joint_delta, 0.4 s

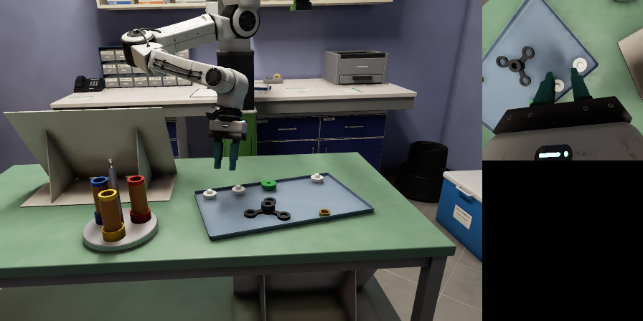R joints 66 80 -107 117 -127 76 80, 747 -76 106, 32 -13 -94, -37 -93 0, 33. Torso joints 540. Base. Camera 1651 -84 470, -93 5 -36, 7 100 -2

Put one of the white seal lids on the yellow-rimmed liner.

R467453462518434519557500
